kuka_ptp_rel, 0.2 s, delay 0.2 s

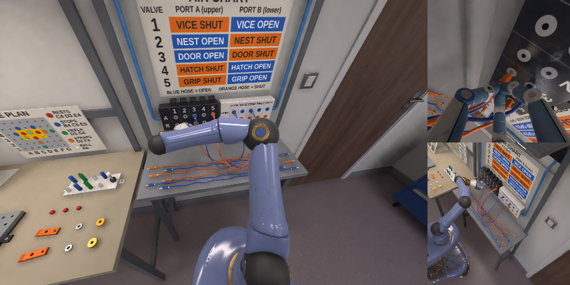R joints -162 -46 -101 105 -112 99 111, 607 130 204, 79 -50 -37, 33 -16 93, 1, tips 0 -7 147, 7 5 147, -8 6 148. Torso joints 425. Base. Head -10 41. Camera 23 137 618, 74 -13 -66, -18 -98 0

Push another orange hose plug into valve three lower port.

PTP_REL {A1 -0.34, A2 -0.50, A3 -0.78, A4 -1.24, A5 -1.03, A6 -0.91, A7 -0.79}
GRIP(0.0)
